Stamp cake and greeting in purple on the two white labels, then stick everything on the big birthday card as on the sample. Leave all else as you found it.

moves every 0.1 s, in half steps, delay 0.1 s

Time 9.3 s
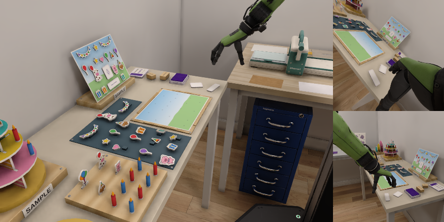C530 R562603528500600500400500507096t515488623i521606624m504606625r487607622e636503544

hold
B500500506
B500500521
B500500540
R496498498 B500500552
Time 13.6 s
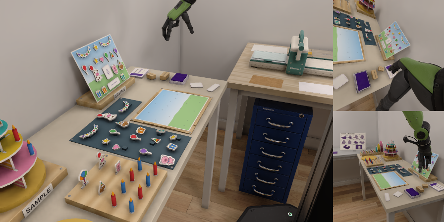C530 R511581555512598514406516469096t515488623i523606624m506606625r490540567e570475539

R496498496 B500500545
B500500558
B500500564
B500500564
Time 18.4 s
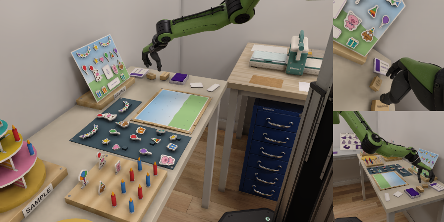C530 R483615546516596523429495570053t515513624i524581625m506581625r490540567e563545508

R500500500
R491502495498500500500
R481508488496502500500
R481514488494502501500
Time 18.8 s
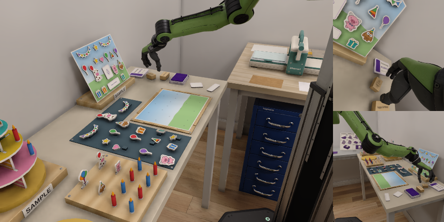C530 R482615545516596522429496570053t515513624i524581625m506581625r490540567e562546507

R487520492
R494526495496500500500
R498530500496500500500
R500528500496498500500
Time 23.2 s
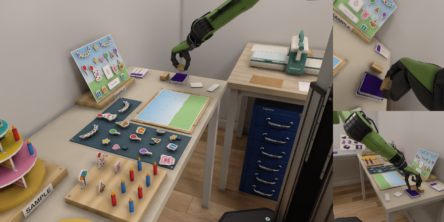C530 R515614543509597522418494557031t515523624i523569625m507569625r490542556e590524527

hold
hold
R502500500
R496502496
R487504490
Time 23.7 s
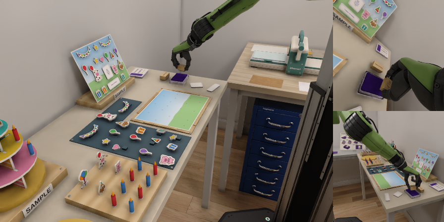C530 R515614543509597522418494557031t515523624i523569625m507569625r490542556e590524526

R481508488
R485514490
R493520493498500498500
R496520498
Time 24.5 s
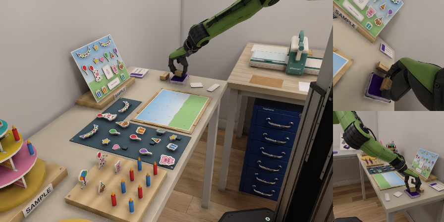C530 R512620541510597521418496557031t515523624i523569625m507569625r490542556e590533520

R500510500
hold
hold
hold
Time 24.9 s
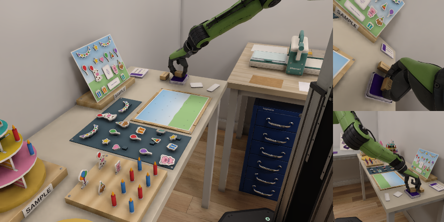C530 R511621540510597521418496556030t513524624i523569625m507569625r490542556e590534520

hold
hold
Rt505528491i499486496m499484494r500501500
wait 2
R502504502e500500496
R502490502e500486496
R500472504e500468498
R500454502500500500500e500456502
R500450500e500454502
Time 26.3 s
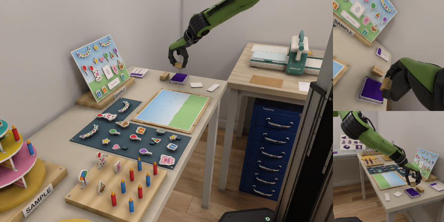C530 R512610541510597521418496557031t515524624i524569625m507569625r490543556e590523519

hold
hold
R502500498
R509502495500490500500
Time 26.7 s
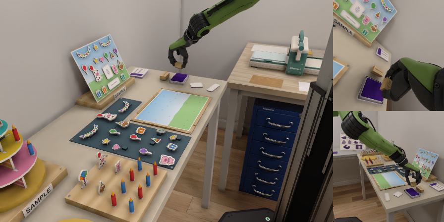C530 R512610541510597521418496557031t515524624i524569625m507569625r490543556e590523519

R515504494498480498500
R523508491498472498500
R529512489498466496500
R532514487498462496500
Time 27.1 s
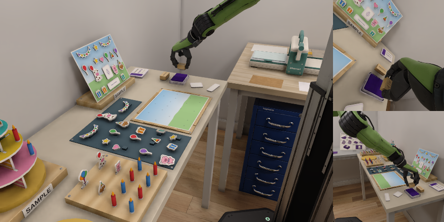C530 R515611539508597521410498543031t515524624i524569625m507569625r490543556e592520521

R532514487498462498500
R534512488498464498500
R536512488498464498500
R538510488498464498500t504528491
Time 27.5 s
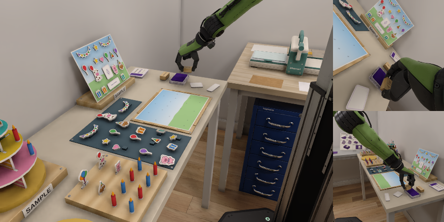C530 R522614537505597522401501517031t515524624i524569625m507569625r490543556e596516523

R536508488498466500500
R529504489498472500500
R521502492500478500500
R512500497
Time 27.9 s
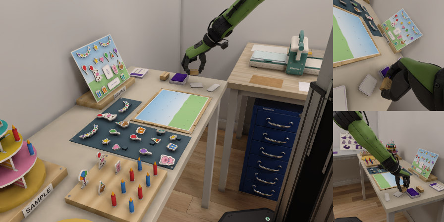C530 R528616535500598522400501494031t517523624i524569625m507568625r490543556e599513524

R504500498
hold
R500500498500500500500
R500500498
R501502488
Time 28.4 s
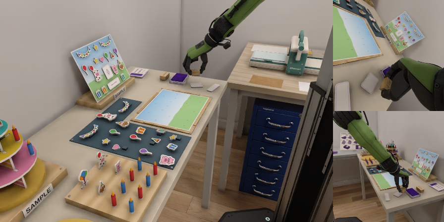C530 R529616534499598522400501491031t517523624i524569625m507568625r490543556e600512524

R503504476
R503504470
R503504470500500500500
R505510472
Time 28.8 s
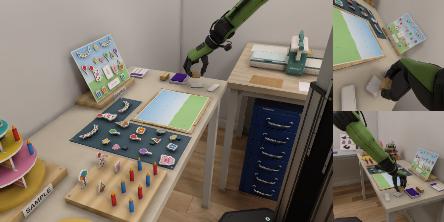C530 R530617530500598522400502491031t517523624i524569625m507568625r490543556e601513523

R504516478
R503520488
R500518496500500502500t501528491m499486494
R500514498500500502500
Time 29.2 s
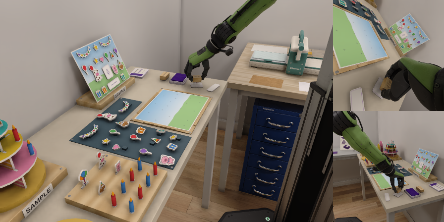C530 R530620526499598522400501491031t517523624i524569625m506568625r490543556e603518519

R500510500
hold
R500502500
hold
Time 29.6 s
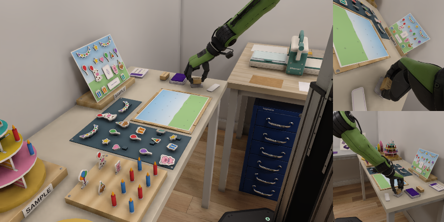C530 R530622526498598522400500491031t516523624i524569625m506568625r490543556e604520517

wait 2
R500504500
R500510500e500510500
R500512500e500514500
R498508500
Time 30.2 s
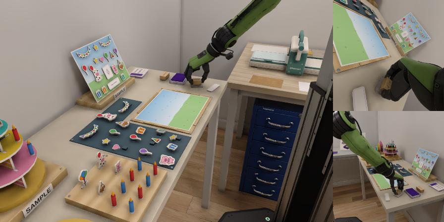C530 R530624526498598522400500491030t516523624i524568625m506568625r490543556e604521517

hold
hold
R500502502
R502494500e500494498
R500486500500500500500e500486496
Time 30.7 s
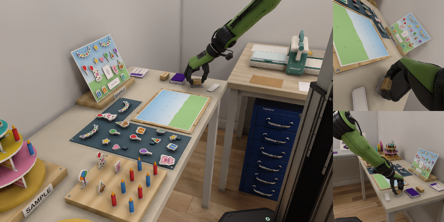C530 R530623526498598522400500491031t515523624i524568625m506568625r490543556e603522517

R500484500e500486496
hold
hold
hold
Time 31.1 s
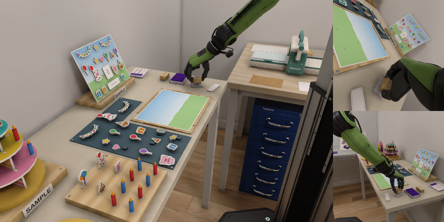C530 R530621526498598522400500491031t515523624i524568625m506568625r490543556e604519517

hold
R500492500
R498484500500500498500
R490480503500504498500
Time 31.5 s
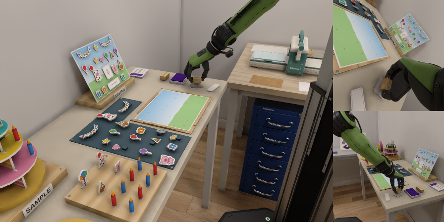C530 R530621526498598522400501491031t515523624i524568625m506568625r490543556e603519517

R475480507500510500500
R450482519502520502500
R427482526506530505500
R412486528505536507500
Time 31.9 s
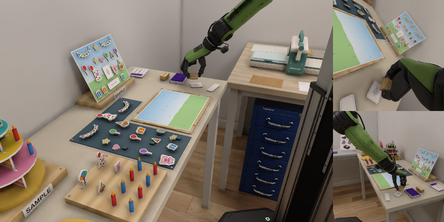C530 R525617528500597523400500498031t515523624i524568625m506568625r490543556e600517520

R408490528505536507500
R408496530506538505500
R408498532506538503500
R408500532502538502500
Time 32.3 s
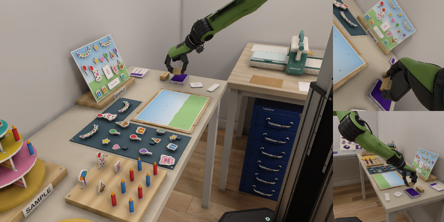C530 R507615534503597526403496525031t515523624i524568625m506568625r490543556e590527515

R408502532500538500500
R414508531498538498500
R422510530494534495500
R439510525494528495500
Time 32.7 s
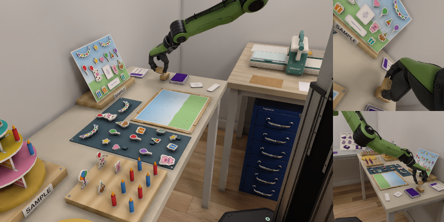C530 R488616541510597524414496551031t515523624i524568625m506568625r490543556e569536505

R458508517494520497500
R479504508496510500500
hold
hold
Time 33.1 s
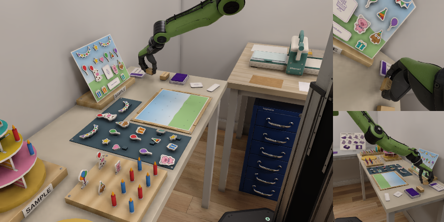C530 R478618544516597518423501564031t515523624i524568625m506568625r490543556e552535499

hold
hold
R500510500
R500522500498500500500
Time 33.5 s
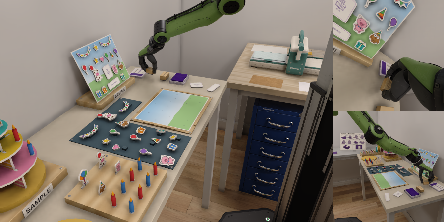C530 R479618544516597518423501564031t515523624i524568625m506568625r490543556e552535499

R498524500496500500500t502529491m499487496
R500520500
R500514500
R500512500
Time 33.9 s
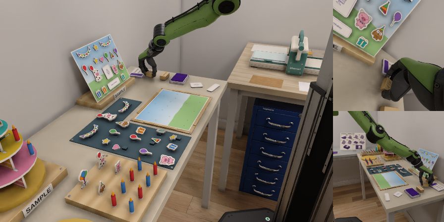C530 R479623544516597516423502564031t515523624i524568625m506568625r490543556e547535497

R500508500500500500500
R500506500500500500500
hold
hold
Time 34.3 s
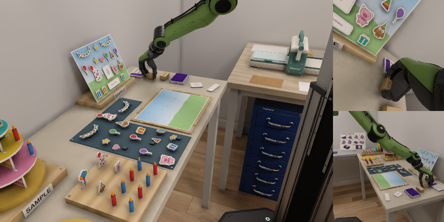C530 R479625544516598515423503563031t515523624i524568625m505568625r490543556e545534496

Rt502522494i499490498m500490497
Rt500508499i500497500m500496499
Rt500499500i500501500m500501500
Rt500498500i500502500m500502500
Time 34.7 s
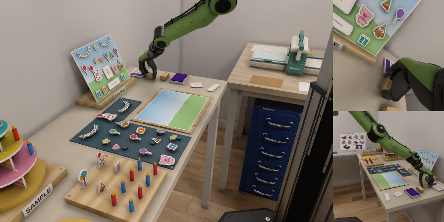C530 R478624544516598515423503563032t515522625i524569625m506569626r490543556e545534496

Rt500498500i500503500m500503500
Rt500497500i500504500m500504500
Rt500492500i500509500m500509500r500498504
Rt500494500r500499505
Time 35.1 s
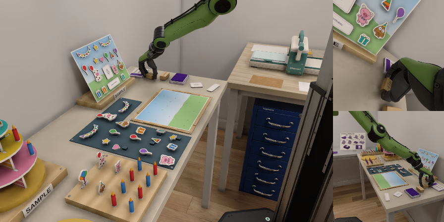C530 R479625544516598515423503563040t515518625i524573625m506573626r490543556e545534496

Rm501505500r500499506
Rr500499506
hold
Rr500499503
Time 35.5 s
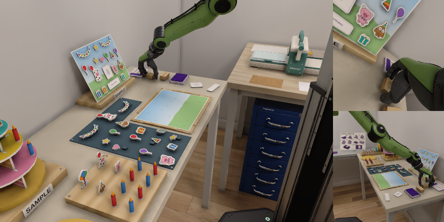C530 R479625544516598515423503563051t515513625i524579625m506579626r490541564e545534496

R500496500
R500490500r500500501
R502484500502502500500t500501500
R502474500504502500500
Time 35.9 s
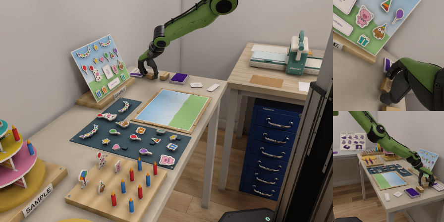C530 R479624544516597516423503563052t515513625i524579625m506579626r490540566e546535496

R502468500504504500500
R508464501502514504500
R514466502497524506500
R520470504497532508500
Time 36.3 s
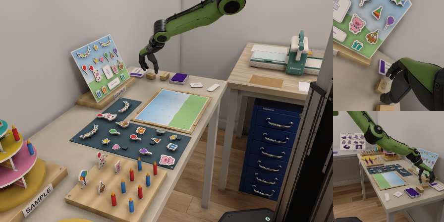C530 R480617545515598515427500569051t515514625i524579625m506579626r490540566e552535500

R522478504495534509500
R522482502495536509500
R520482502495536509500
R522484502497536510500
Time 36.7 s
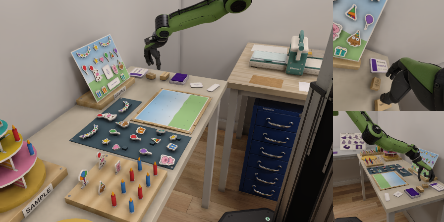C530 R484612545512599509447499585051t515514625i524579625m506579626r490540566e558535503

R522484502497536510500
R522484500499536510500
R522484498499536510500
R522484498499536508500
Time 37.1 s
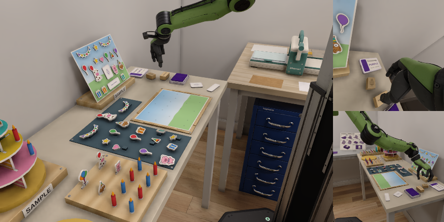C530 R489609545506600505471497596051t515514625i524579625m506579626r490540566e561534505

R522484498501536508500
R523484496501536510500
R523486496503536510500
R521486496503536510500
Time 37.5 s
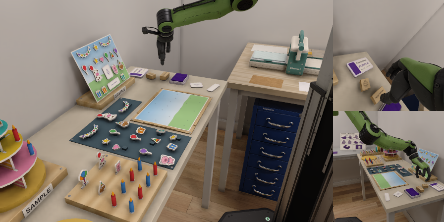C530 R493605545500600504498496600051t515514625i524579625m506579626r490540566e564534506

R521486494503536508500
R521488492503534508500
R519490492503532508500
R515490494503528506500
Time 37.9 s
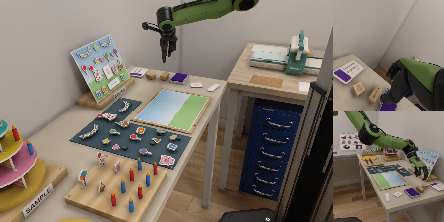C530 R497603544494600508524494597051t515514625i524579625m506579626r490540566e565534506

R510492497504520504500
R506496499502510502500
hold
hold
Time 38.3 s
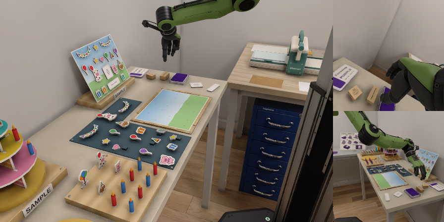C530 R499601543492599510536493593051t515514625i524579625m506579626r490540566e565534506

hold
R500504500
R500518500e500518500
R500534498e502536500
R500546498e500546500
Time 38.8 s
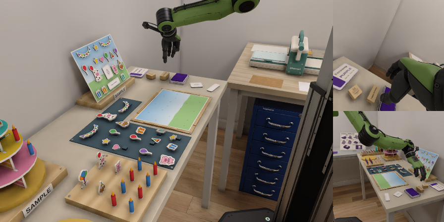C530 R499604543492599510536493593051t515514625i524579625m506579626r490540566e565535506

R498548500e500546498
R498544500e500544500
R500530500e500536502
R500512500
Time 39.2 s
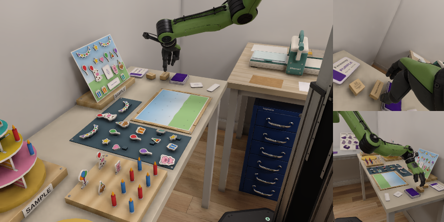C530 R499614543492599510536493593051t515514625i524579625m506579626r490540566e565545506

hold
hold
hold
R498502500i500501500m500501500
R487504505498500500500t500491500i500509500m500509500
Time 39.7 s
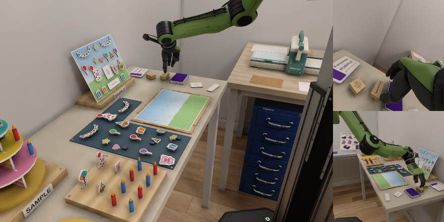C530 R499614543492599510536493593051t515514625i524579625m506579626r490540566e565547506

R479508508498498502500i500510500m500510500
R479514508496498502500t500492500
R487522505496500502500
R494528503496500502500
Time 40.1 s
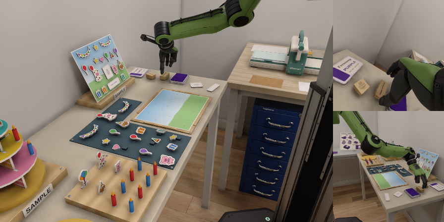C530 R496616544492599508535495594069t515506625i524589625m507589626r490540566e562547505

R500532502496500502500
R502528500496500502500
R502520500
R500514500498500500500
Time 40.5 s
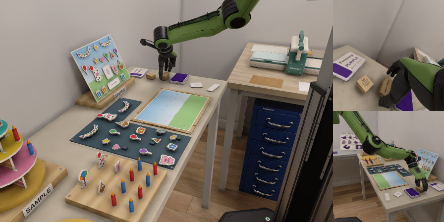C530 R495622545490599505535499594071t515504625i524589625m507589626r490540566e559548503

R500508500
R500504500
hold
hold
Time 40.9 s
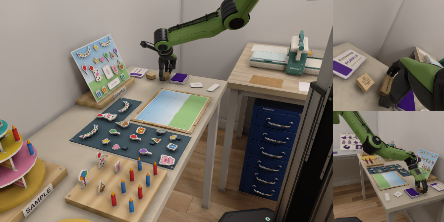C530 R495625545491599504535500594071t515504625i524589625m507589626r490540566e558549502

hold
Rt500504500i500495500m500495500
hold
Ri500495500m500495500
Rt500503500i500495500m500495500
Rt500503500i500495500m500495500
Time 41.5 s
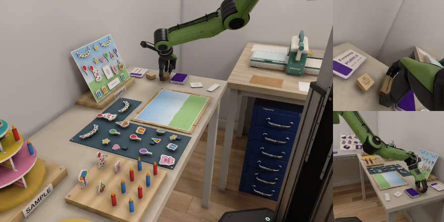C530 R495624545491599504535500594062t515507625i524584625m506585626r490540566e558549502

Rt500503500i500495500m500495500
Rt500504500i500495500m500495500
Ri500495500m500494500
Rt500504500i500495500m500494500
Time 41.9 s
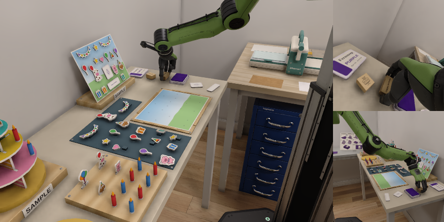C530 R495625545491599504535500594053t515511625i524578625m506578626r490540566e558549502

Ri499498500m500498499
Rt501516498i499494499m500494498r500500498
Rt502527495i499489498m499489496r500500497
Rt502530494i499487497m499487496
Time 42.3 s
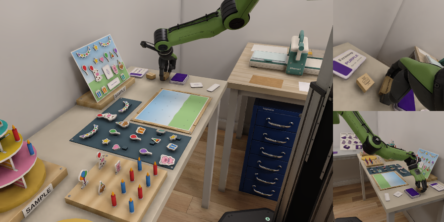C530 R495624545491599504535500594049t515512625i524576626m507576625r490540565e558549502

Rt502530493i499484496m499484495r500500497
Rt502530493r500500497
Ri498484497
Rm500485496r500500497
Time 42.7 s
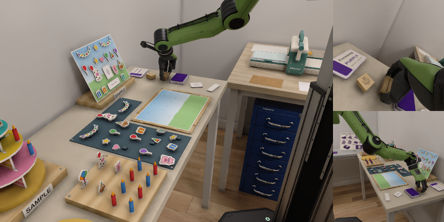C530 R495625545491599504535500594047t515513624i524575625m506575625r490541561e558549502

R500494500
R500482500e502484500
R500466500i499484497r500501498e502466500
R500452498e502456500
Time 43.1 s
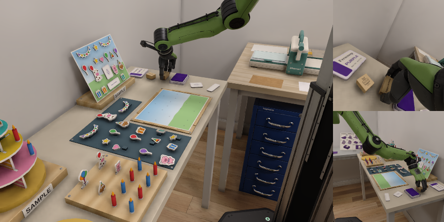C530 R495623545491599504535500594047t515514624i523575625m506575625r490541559e558548502

R500450498e504454502
R502458500r500501499e500456500
R502474502e498468498
hold
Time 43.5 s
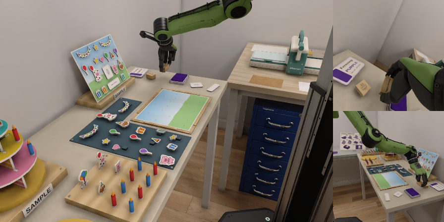C530 R495613545490599504535500594047t515514624i524575625m507575625r490542557e558538502

hold
hold
hold
hold
